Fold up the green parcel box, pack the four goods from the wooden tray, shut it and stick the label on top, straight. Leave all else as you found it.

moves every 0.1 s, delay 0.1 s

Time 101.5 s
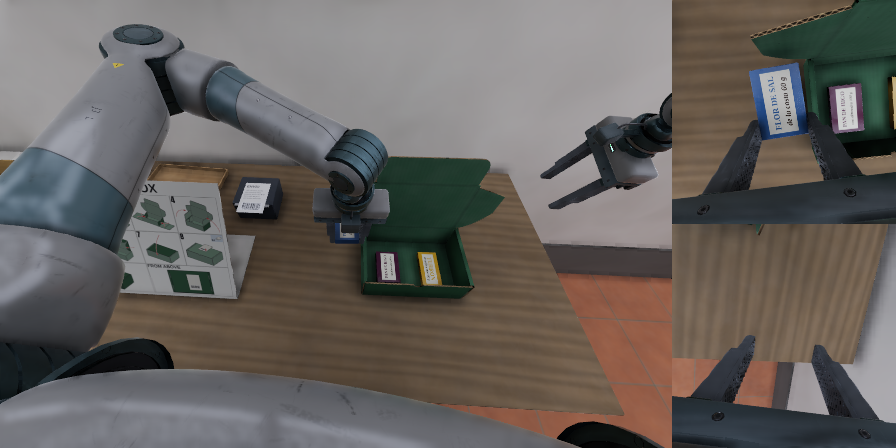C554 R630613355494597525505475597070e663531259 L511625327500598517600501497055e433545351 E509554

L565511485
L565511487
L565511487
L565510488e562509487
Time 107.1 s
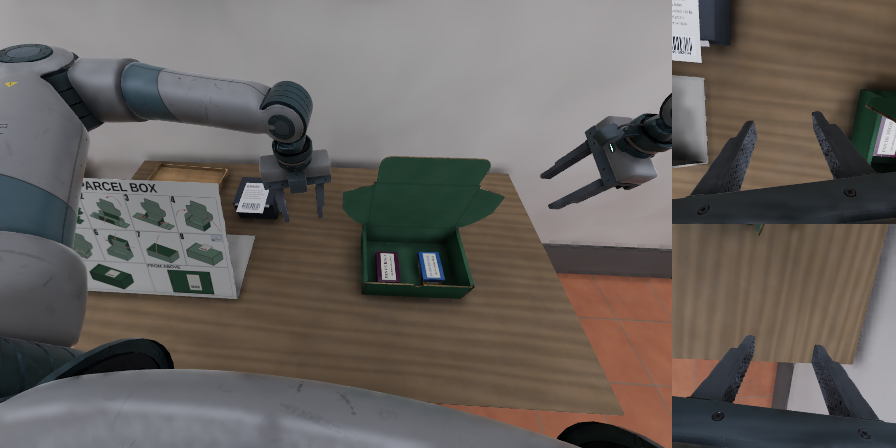C554 R630613355494597525505475597070e663532259 L480622344498600502598501520069e397547341 E509554

L447497545502481502500
L447497544502481502500e469496480
L447498543503481502500e474497482
L446498542503481502500e477497483
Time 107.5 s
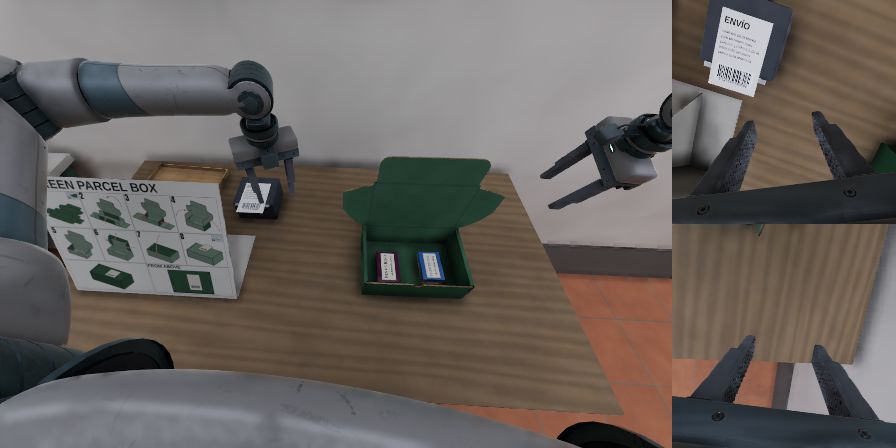C554 R630613355494597525505475597070e663532259 L460621362496600503590503544069e381546332 E509554

L444499539503481503500e479499484
L441501536502481502500e479500483
L439503531502481502500
L437505526503481502500
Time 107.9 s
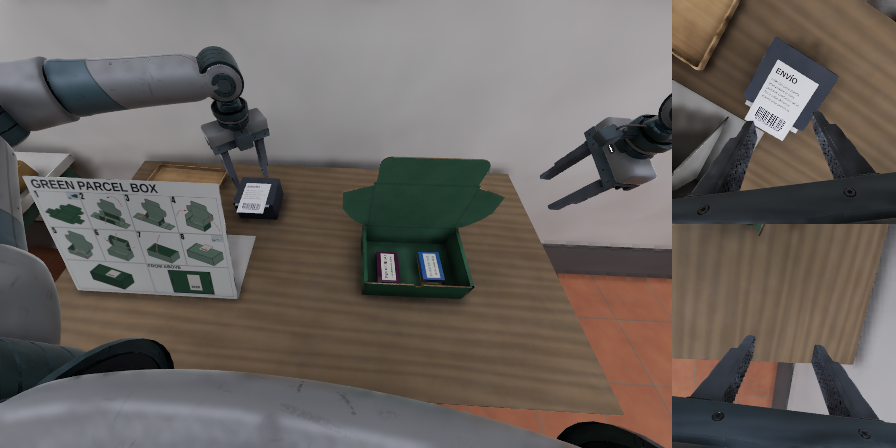C554 R630613354494597525505475597070e663532259 L443621374493600504579503561069e376546327 E509554

L435507520503481502500
L434508516503481502500
L433509513502481502500e479503478
L433510511502482502500e482502481
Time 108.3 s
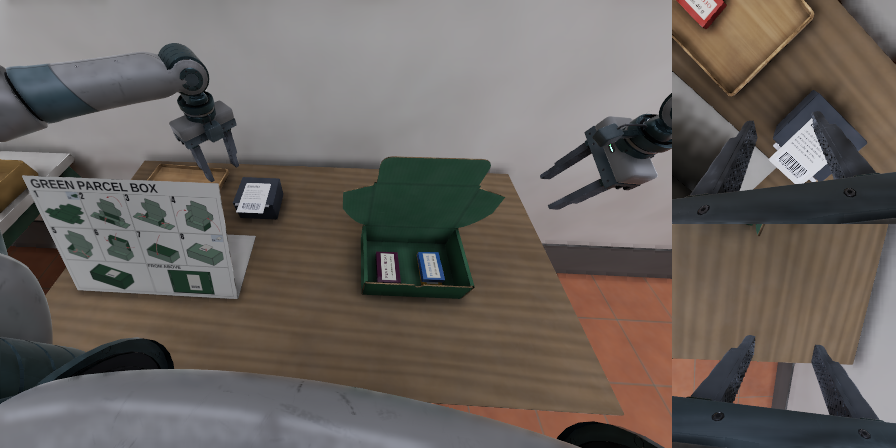C554 R630613355494597525505475597070e663532259 L420623382490599504563503578069e367548320 E509554

L433510510502482502500
L433510510503482502500
L433511510503481503500
L433511510502481503500
